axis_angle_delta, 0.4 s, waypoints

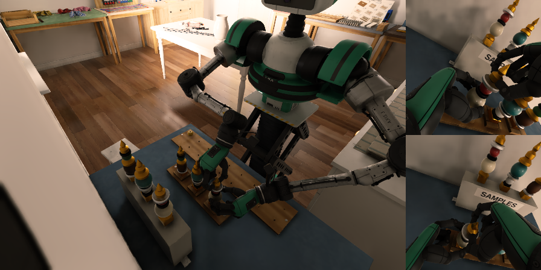R 495 109 133, 6 26 -96, 98 -18 2, 8, tips 16 30 107, 25 63 109, 6 44 65, -9 41 58, -21 40 52. L 495 116 74, 31 -89 -34, -94 -33 1, 39, tips 15 -17 124, 24 -71 126, 6 -72 125, -10 -40 64, -21 -39 58. Base. Camera 797 381 702, -50 -56 -66, -75 66 1

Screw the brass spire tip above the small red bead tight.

right position: 0.2 -0.1 0.1; rotation: -0.05 -0.01 -1.00 16.7; gripper: 1.1; thumb: 0.0 -0.3 0.0; index: 0.7 -0.1 0.0; middle: 0.0 0.0 0.2; ring: 0.0 0.0 0.1; little: 0.0 -0.1 0.1
left position: 0.0 0.0 0.1; rotation: -0.80 -0.60 0.00 0.5; gripper: 2.4; thumb: 0.2 -3.1 -0.8; index: -0.2 1.6 -0.4; middle: -0.1 1.7 -0.5; ring: 0.0 0.0 -0.4; little: 0.1 0.0 -0.3
base: 0.0 0.0 0.0
